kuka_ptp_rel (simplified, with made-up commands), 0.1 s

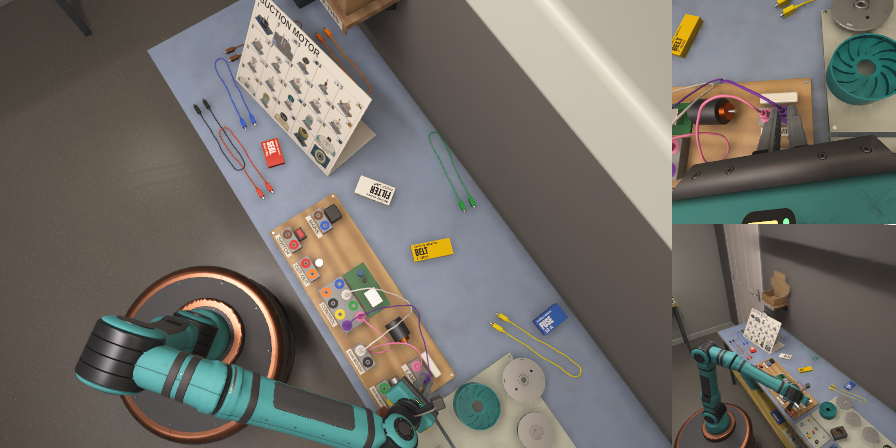R joints 75 3 111 43 55 95, 350 -606 75, 61 -14 -78, -22 -98 0, 11. Base. Camera 328 -370 1268, 18 14 -97, 57 -82 -1

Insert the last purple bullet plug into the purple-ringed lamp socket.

PTP_REL {A1 -0.14, A2 0.14, A3 0.06, A4 -0.55, A5 -0.18, A6 0.32}
GRIP(0.0)
